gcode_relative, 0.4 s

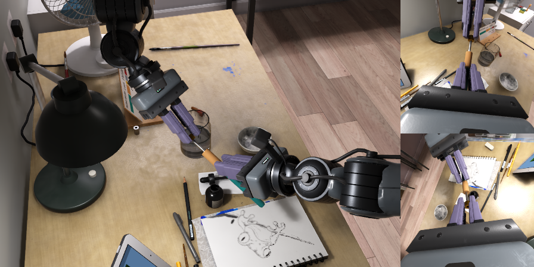R 449 11 179, -36 57 -74, 93 30 -22, 14. L 409 90 145, 38 -80 -46, -90 -43 -1, 12. Base. Camera 690 576 799, -30 -64 -71, -90 44 -1

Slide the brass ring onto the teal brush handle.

T1 G91 G1 X-0.8 Y3.3 Z-3.9 A4.4 B2.2 C-0.3 S0.0
T2 G91 G1 X0.0 Y0.0 Z0.0 A0.0 B0.0 C0.0 S0.4
